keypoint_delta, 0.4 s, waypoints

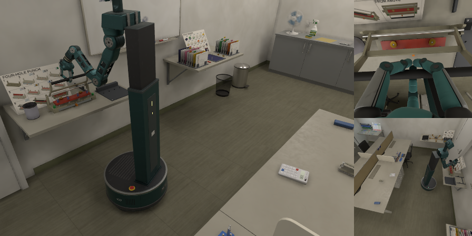R -798 745 1762, -7 100 6, 97 5 22, 5, tips 0 -11 152, 8 5 152, -11 6 153. Base. Camera 950, 1 52 86, 100 -2 0

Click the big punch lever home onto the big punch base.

R531541471500501491514500494t500497501i504503501m497502498 B500500500
